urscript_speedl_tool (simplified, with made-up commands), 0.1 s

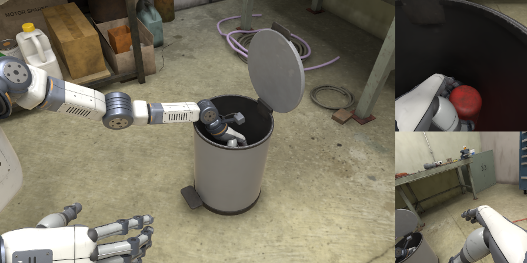R -127 417 259, 35 56 75, 94 -15 -32, 96, tips 15 -12 123, 21 106 124, 4 106 125, -13 107 122, -28 104 102. L 129 844 719, 14 82 -55, -64 -35 -68, 65, tips 15 -8 125, 21 -89 125, 4 -87 125, -13 -80 121, -28 -83 109. Camera 1038, 0 69 72, 100 0 0

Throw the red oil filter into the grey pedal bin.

right: speedl(in_tool([0.000, 0.000, 0.000, 0.00, 0.00, 0.00]), a=5)
right: rq_move(0)
right: set_thumb([0.000, 0.000, 0.000])
right: set_index([0.000, 0.000, 0.000])
right: set_middle([0.000, 0.000, 0.000])
right: set_ring([0.000, 0.000, 0.000])
right: set_little([0.000, 0.000, 0.000])
left: speedl(in_tool([0.001, -0.004, 0.006, 0.00, 0.00, 0.00]), a=5)
left: rq_move(121)
left: set_thumb([-0.023, 0.162, 0.030])
left: set_index([0.002, -0.099, 0.007])
left: set_middle([-0.003, -0.057, 0.010])
left: set_ring([0.000, 0.000, 0.000])
left: set_little([0.000, 0.000, 0.000])
